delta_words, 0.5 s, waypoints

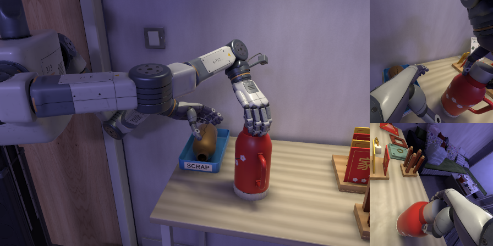R 188 421 846, 0 100 0, 44 0 -90, 55, tips 15 12 124, 21 82 125, 4 83 125, -13 75 121, -28 78 110. L 64 463 921, 64 67 -38, -51 0 -86, 96, tips 15 26 114, 21 -120 115, 3 -121 117, -13 -122 112, -28 -117 93. Base. Camera 1430, -2 43 90, 100 5 0

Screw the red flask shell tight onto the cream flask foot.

R left 1 up 9 away 1 ccw 21 close 15t505545486i499473494m501485497r500497500l500500500 L right 0t500500500m500500500r500500500l500499499 B500500500
